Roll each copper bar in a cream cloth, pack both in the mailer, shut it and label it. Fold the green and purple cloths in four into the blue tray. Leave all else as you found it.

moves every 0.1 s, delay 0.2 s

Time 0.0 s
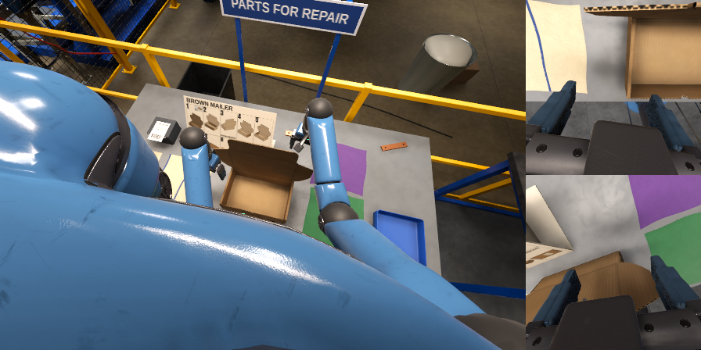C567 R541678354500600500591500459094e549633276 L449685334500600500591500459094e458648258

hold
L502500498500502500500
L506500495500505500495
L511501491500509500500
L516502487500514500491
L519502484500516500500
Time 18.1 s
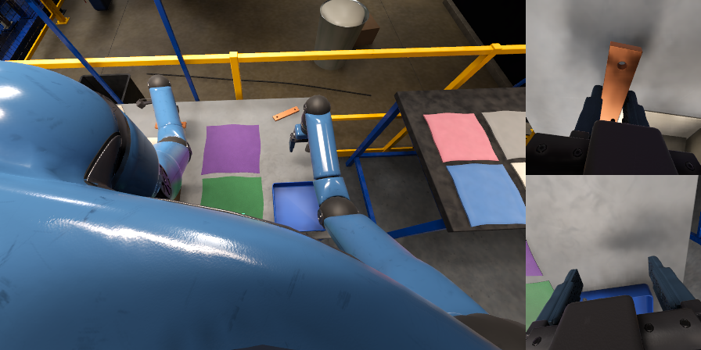C567 R541679358500600500599500510085e549631279 L395694397477597499503500400029e436628323

R499502504500483501500 L543494497
R500502505501483500497 L542494496
R500502505501484500500 L539494495
R499501504500484500500 L535494493
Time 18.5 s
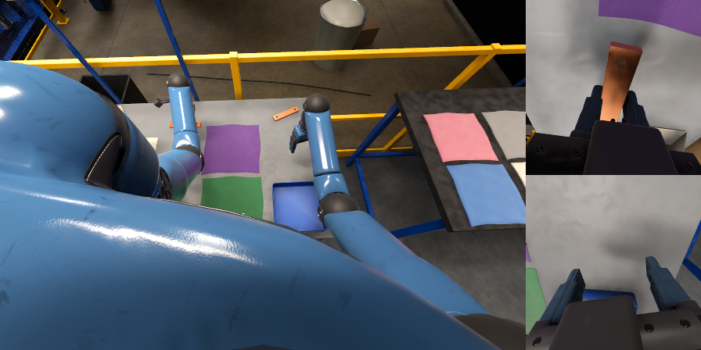C567 R540680360500600500593500536079e549629281 L414691396477597499503500400029e444633319

R499501504500484500500 L532494487
R499502504500484500496 L531494482
R499501504500484500500 L531494476
R499501504501484500500 L531495471
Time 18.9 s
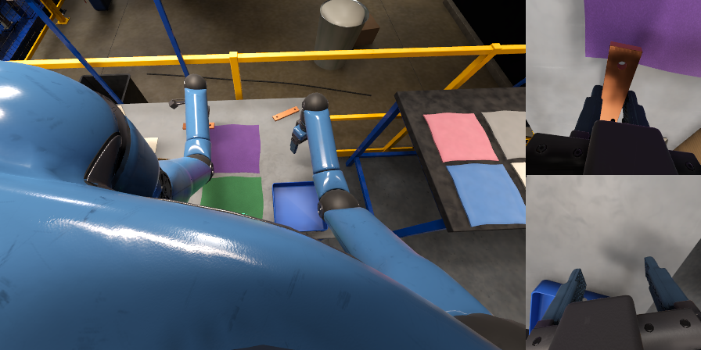C567 R540681362500600500581500558075e548628283 L429689392477597499503500400029e451637314

R499501505501484500500 L530495467
R499501505500483500497 L530495464
R499501505500483500507 L529495463
R499502504500484500500 L529496463
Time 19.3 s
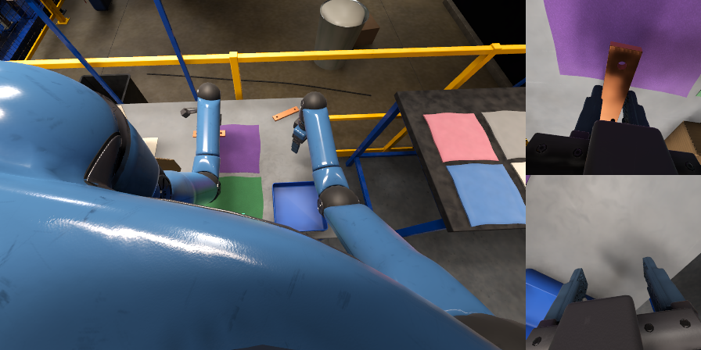C567 R539682365500600500564500577072e548626285 L443687379477597500503500400029e456643302

R499501504500484500500 L529496464
R499501504501484500497 L528496466500501500500
R500502504501484498507 L528496469501504499500
R500502505500484496500 L528496471503507499500
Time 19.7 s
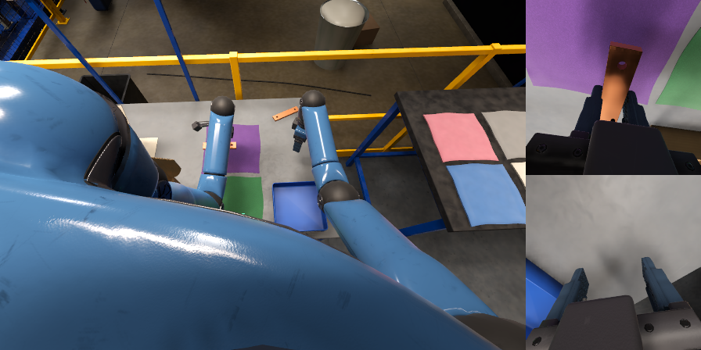C567 R539683367500600500542500591072e548624287 L456685363477597500503500400029e459647288

R500501505500484495500 L527496472504508499500
R500501505501484495505 L527496472503508499500
R500502505501484495500 L527496472503508499500
R500502505500484495500 L527496472504509499500
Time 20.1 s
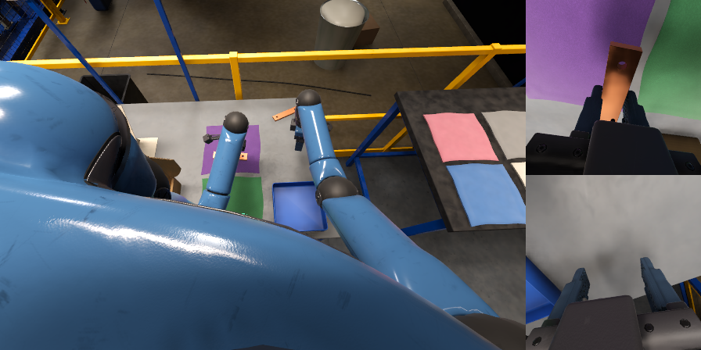C567 R539684369506600501518498598069e546622290 L468684350478597507493505400029e458649275

R501501505500485495500 L526496472504509499500
R501501505501484495497 L526496472503508499500
R500502505501484495500 L526496472503508498500
R500502505500484495500 L526496472504509498500
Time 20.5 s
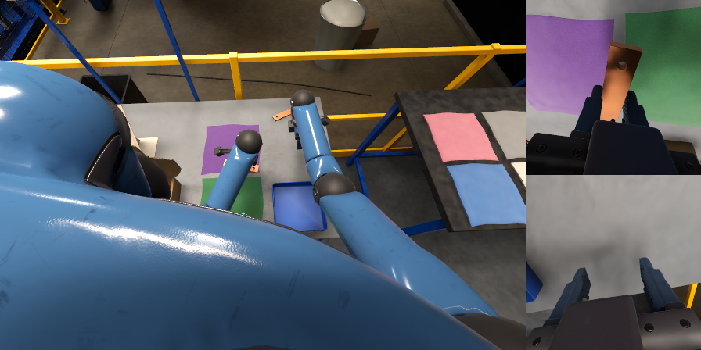C567 R539685372513599503494497600064e544620291 L480682338481597515480511403029e453649264

R500501505500484495500 L525496472504509499500
R500501505501484495500 L525496472503508499500
R500502504501486496500 L522497475503508499500
R500502504501488496503 L519498479503507499500
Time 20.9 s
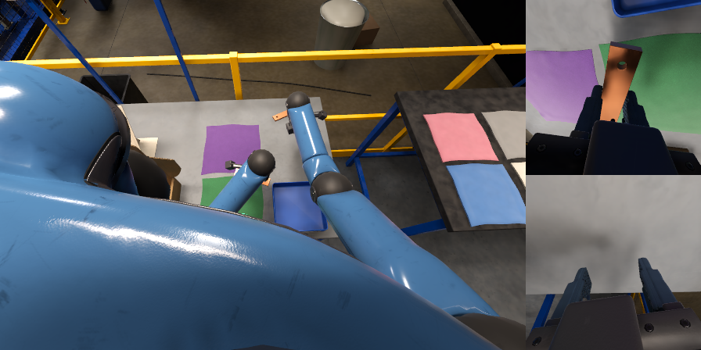C567 R539686374519598508469499595064e542619292 L491681325484596523468517407029e446648259

R500501503500491497500 L514498484502505499500
R500500502500494498500 L509498490501503499500
L505499495
R500500500500500500495
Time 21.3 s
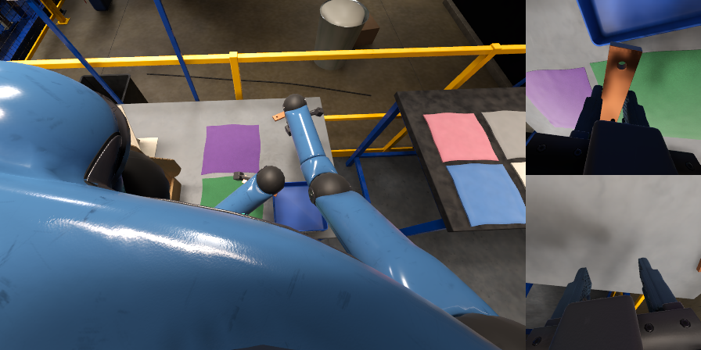C567 R539687376523597512454500589066e541619291 L498680317488595528460521411029e441647260

hold
hold
hold
hold
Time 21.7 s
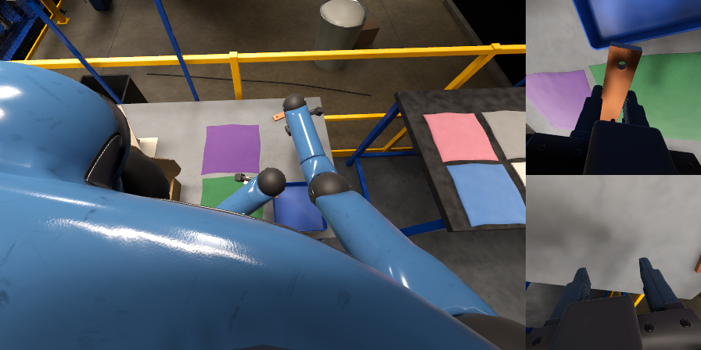C567 R539687376523597512453500588062e541619291 L499680316488595528459521411029e441647260

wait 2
R501500499 B500500501
R503499499 B500500502
R504499499 B500500503
R504500498500501500500 B500500504
R505500497 B500500505
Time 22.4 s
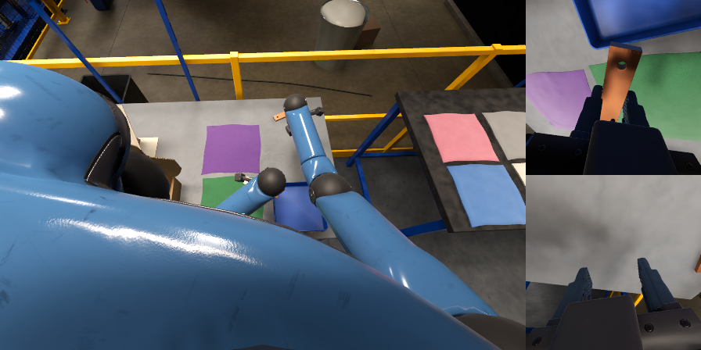C567 R540686376523597512453500588062e542619291 L499680316488595528459521411029e441647260

R507500497500501500500 B500501506
R508500497500502500500 B500501507
R508499497500502500500 B500500508
R509499496500502500500 B501500509
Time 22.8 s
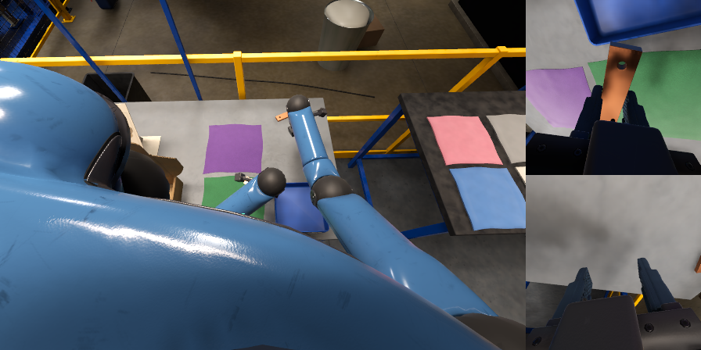C567 R542687375523597512454500589062e543621290 L499680316488595528459521411029e441647260

R511500496500502500500 B501501510
R512500496500502500500 B500501511
R513500495500502500500 B500500512
R513499494500503500500 B500500513
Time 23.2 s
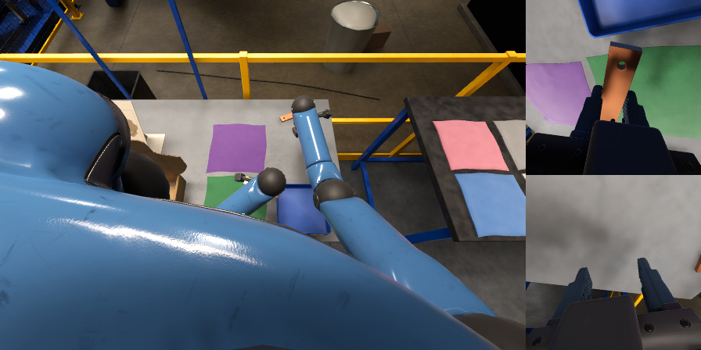C567 R547687373523597511457500590062e545623288 L499680316488595528459521411029e441647260

R514499494500503500500 B500501514
R515500493500503500500 B500501515
R516500493500503499500 B501501515
R516500492500503499500 B501501516
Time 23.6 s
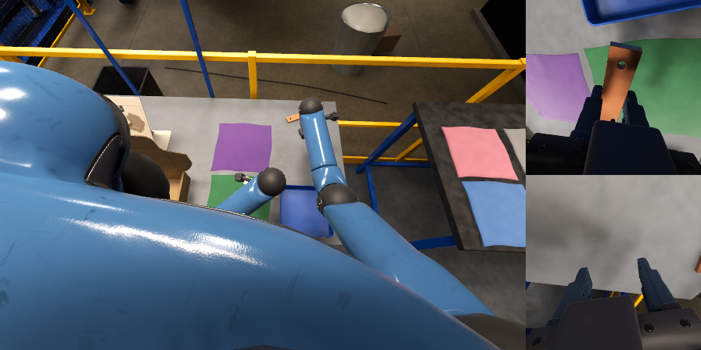C567 R553687371523597510461500592062e548625286 L499680316488595528459521411029e441647260

R517500492500503500500 B500501517
R518500492500504500500 B500501518
R518499490500504500500 B500501518
R519499489500504500500 B501501519
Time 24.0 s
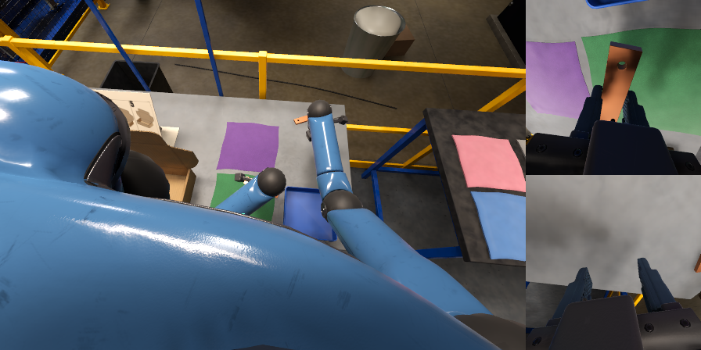C567 R561687367524597509465500594062e551628282 L499680316488595528459521411029e441647260

R519500489500504500500 B501501520
R520500489500504500500 B500501520
R520500489500504500500 B500501520
R521500487500504500500 B501501521
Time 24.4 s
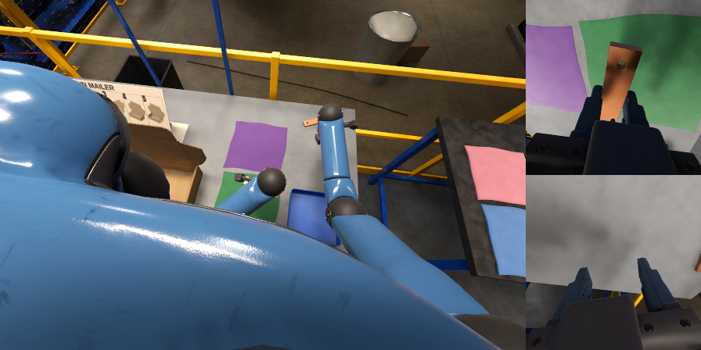C567 R569687363525597508471500596062e555631279 L499680316488595528459521411029e441647260

R521499487500504500500 B501501522
R521500486500505499500 B500501523
R521500486500505499500 B500501523
R521500485500505500500 B501501523
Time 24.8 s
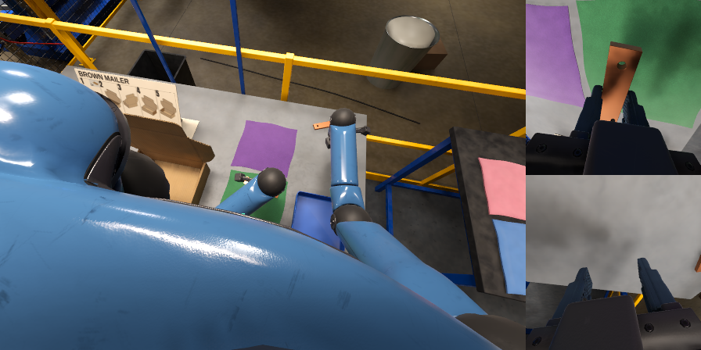C567 R578687358525597506477500597062e558634274 L499680316488595528459521411029e441647260

R521499484500505500500 B501501523
R521500483499505500500 B500501524
R521500483499505500500 B500501524
R521499483500504500500 B501501524
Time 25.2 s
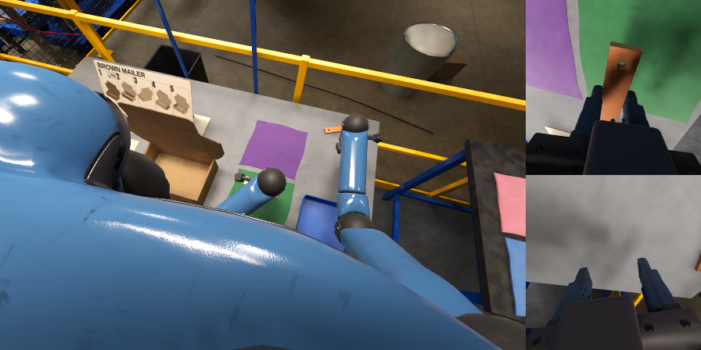C567 R588687351526597504485500599062e561637269 L499680316488595528459521411029e441647260

R521499482500505500500 B501501524
R520500482500505500500 B500502525
R520500481500505499500 B500502525
R520499481500505499500 B501501525
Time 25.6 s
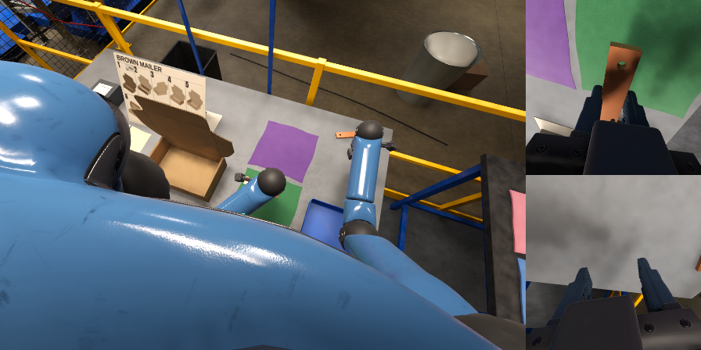C567 R597686343525597502493500600062e564639265 L499680316488595528459521411029e441647260

R519500480500505500500 B501501524
R519500480500505500500 B500501524
R519500480500505500500 B500501525
R518500480500505500500 B501501525
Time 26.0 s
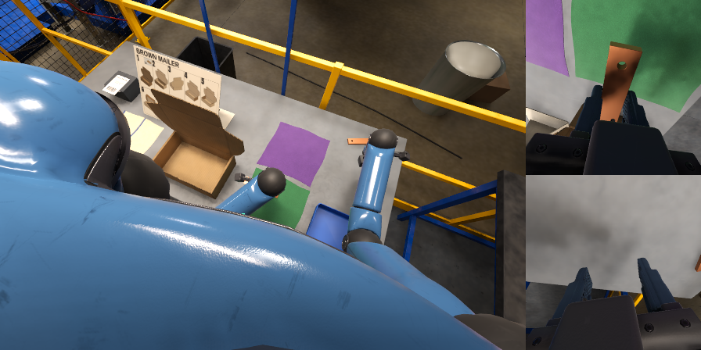C567 R606687334526597500500500600062e566641259 L499680316489595528459521411029e441647260

R517499480499505500500 B501501524
R517500479499505500500 B500501524
R517500479500505500500 B500502524
R516500479500505499500 B501502523
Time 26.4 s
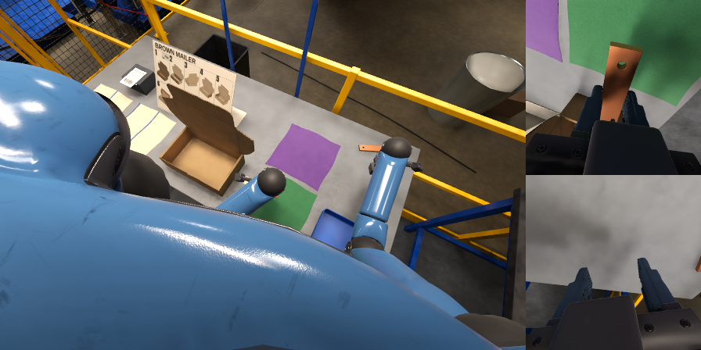C567 R614687326526597498508500600062e568643254 L499680316489595528459521411029e441647260

R515499479500504499500 B501501523
R514499480500504500500 B500501522
R514500479500505500500 B500501522
R514500479500505500500 B501501522
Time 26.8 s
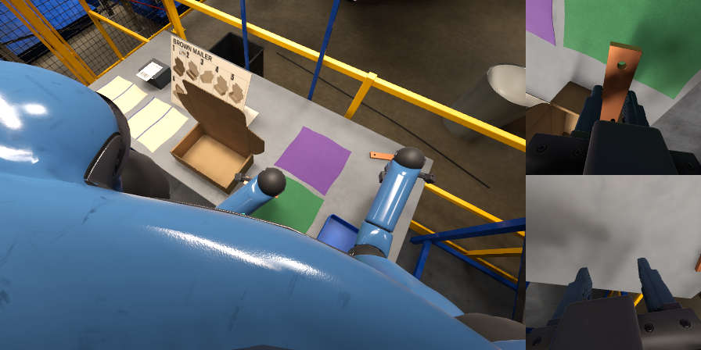C567 R621686316526597496515500599062e568645250 L499680316489595528459521411029e441647260

R513499480500504500500 B501501521
R512500481499504500500 B500501520
R511500481499504500500 B500501520
R511499481500504500500 B501501520
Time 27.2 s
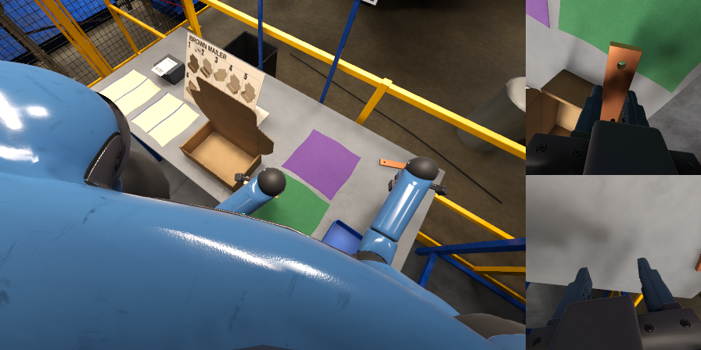C567 R627687307525597495522500598062e569646245 L499680316488595528459521411029e441647260

R510500481500504500500 B501501519
R509500482500504499500 B500501518
R509500483500503499500 B500501517
R508499483500503500500 B500501517
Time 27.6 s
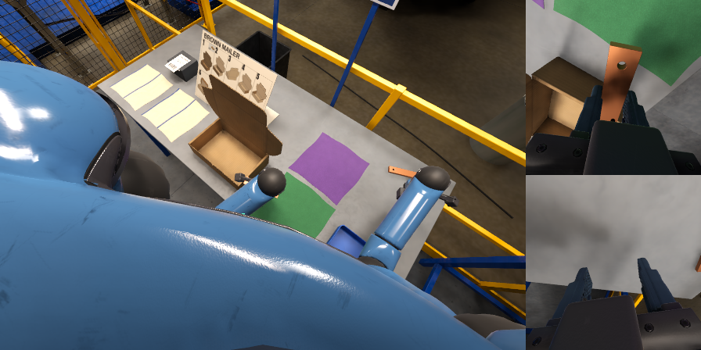C567 R632687299525597493528500596062e569646242 L499680316488595528459521411029e441647260

R508499484500503500500 B501501516
R507500485500503500500 B501500515
R507500485499503500500 B500500514
R506500486499503500500 B500501513
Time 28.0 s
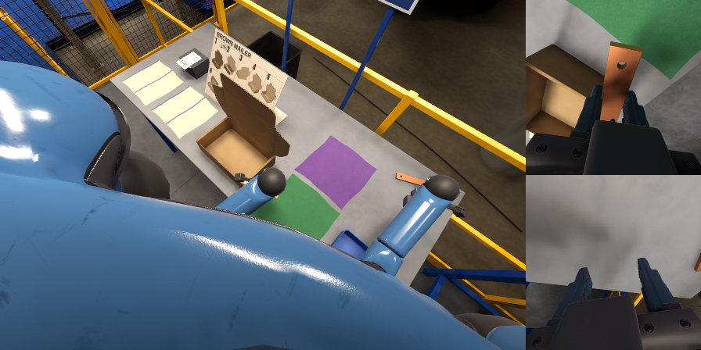C567 R636686292525597492532500595062e568647239 L499680316489595528459521411029e441647260

R505500487500503500500 B500501512
R505499488 B500501512
R505499489500502500500 B500501511
R504500490500502500500 B501500510
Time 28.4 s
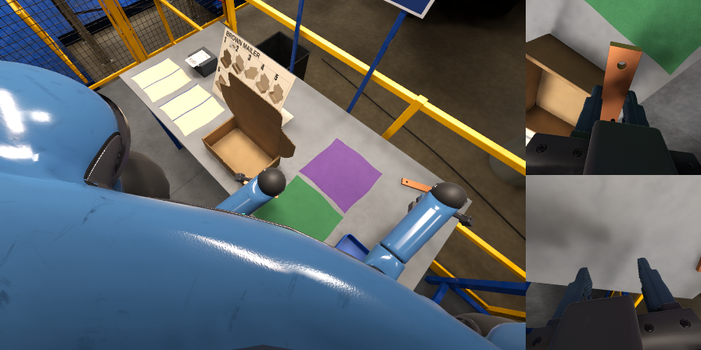C567 R638687286524597491536500593062e568647237 L499680316488595528459521411029e441647260

R503500491500502500500 B500500509
R503500492 B500500508
R503500492500501500500 B500500506
R502499494 B500500505
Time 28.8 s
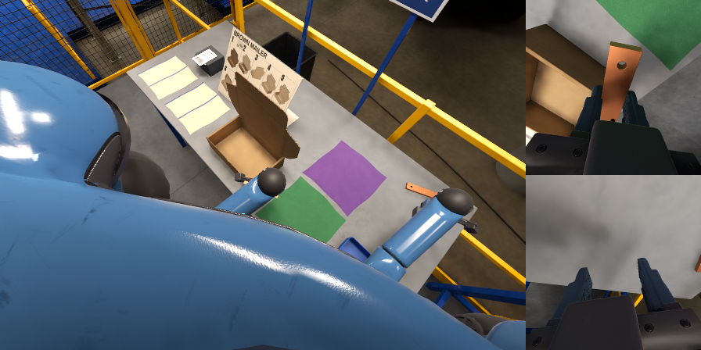C567 R640687282524597490539500592062e567648236 L499680316488595528459521411029e441647260

R502500495500501500500 B500501505
R501500496 B500501504
R501500498500501500500 B500500503
R501499498
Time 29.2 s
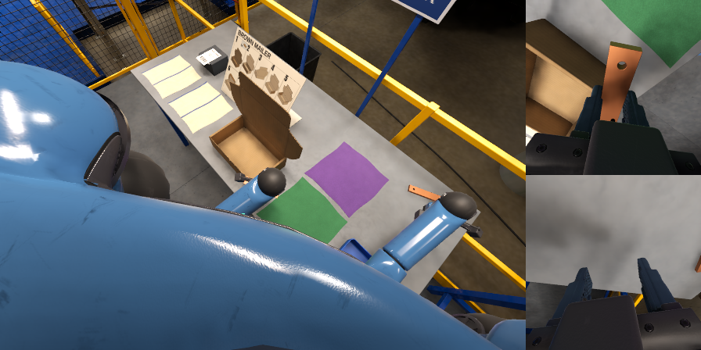C567 R641687279523597490540500592062e567648235 L499680316488595528459521411029e441647260

hold
hold
hold
hold
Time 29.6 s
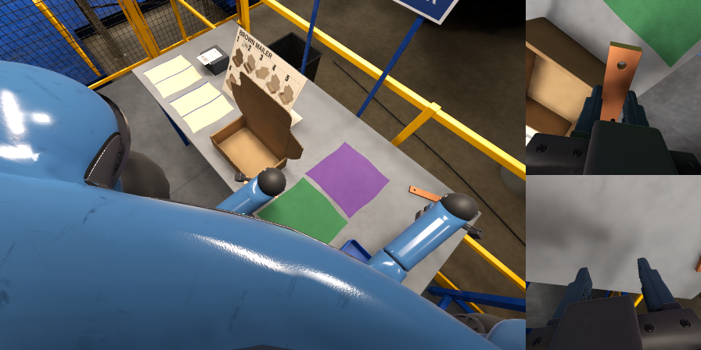C567 R641687279523597490540500591062e567648235 L499680316488595528459521411029e441647260

R504500507
R510500515
R517501524
R521502531
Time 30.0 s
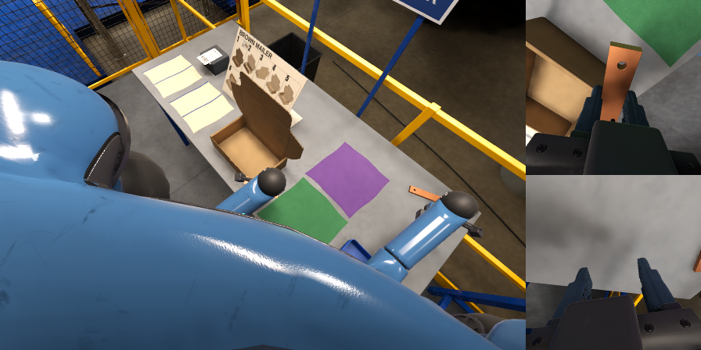C567 R643687281523597490540500591062e568647236 L499680316489595528459521411029e441647260

R522503533
R522505531
R522506529
R521506528
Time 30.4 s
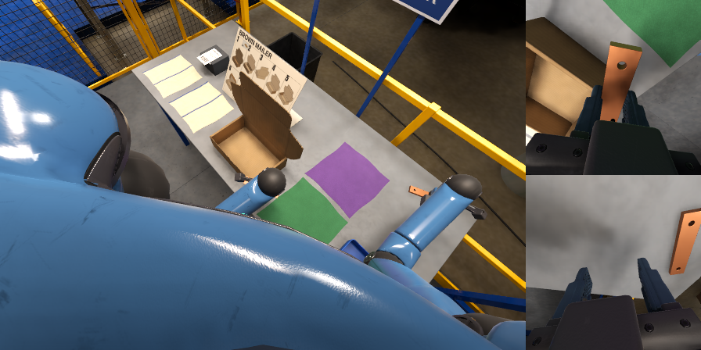C567 R651688294523597489541500591062e578644246 L499680316488595528459521411029e441647260

R521507527
R521509525
R521511524
R520512522
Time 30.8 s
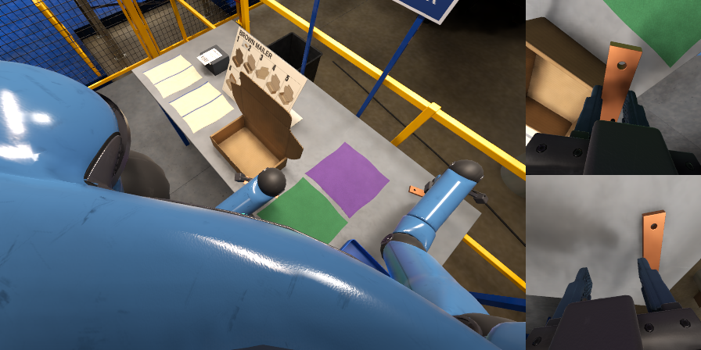C567 R661692307523597489541501591062e588636257 L499680316488595528459521411029e441647260

R518515519
R515518515
R510515511
R506509507
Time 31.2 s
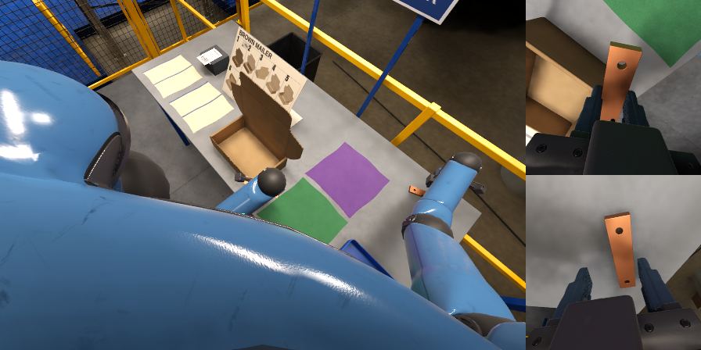C567 R670698316523597489541501591062e598626267 L499680316488595528459521411029e441647260

R503504503
R501501500
hold
hold
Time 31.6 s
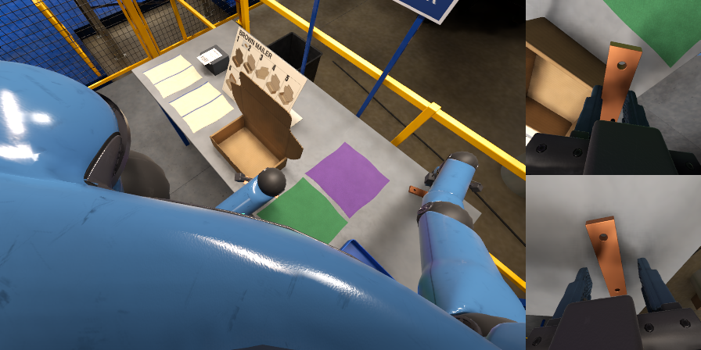C567 R672702318523597490540500591062e604618272 L499680316488595528459521411029e441647260

R501504498500500499495
R502507497500500499489
R502507498500500500500
R502506498500500500484
